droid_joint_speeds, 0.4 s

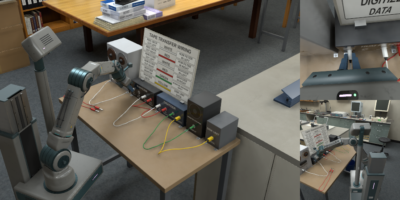R joints -75 28 20 85 -34 43 46, 123 652 58, 23 48 -85, 90 -43 0, 12. Torso joints 293. Base. Camera 976 -922 1086, -36 77 -53, 91 41 -1

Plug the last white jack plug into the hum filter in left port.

[-0.01, 0.00, 0.00, 0.00, 0.00, 0.01, 0.00, 0.74, 0.000, 0.000, 0.000, 0.000]
